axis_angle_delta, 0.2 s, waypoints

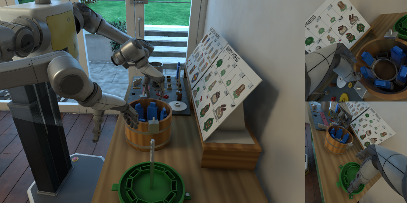R 461 -409 1055, 0 0 -100, 68 73 0, 104, tips 9 -10 133, 25 112 135, 6 113 135, -11 113 131. L 533 -40 981, 0 0 -100, -99 15 0, 23, tips 14 -24 134, 16 -78 135, 7 -47 80, -11 -43 71. Base. Camera 653 -925 1463, -12 86 -50, 99 15 2

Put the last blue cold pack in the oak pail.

right position: 0.0 0.0 0.0; thumb: 0.0 0.0 0.0; index: 0.0 0.0 0.0; middle: 0.0 0.0 0.0; ring: 0.0 0.0 0.0
left position: 0.3 1.9 1.1; rotation: 0.15 0.07 -0.99 2.3; thumb: 0.0 0.0 0.0; index: 0.0 0.0 0.0; middle: 0.0 0.0 0.0; ring: 0.0 0.0 0.0
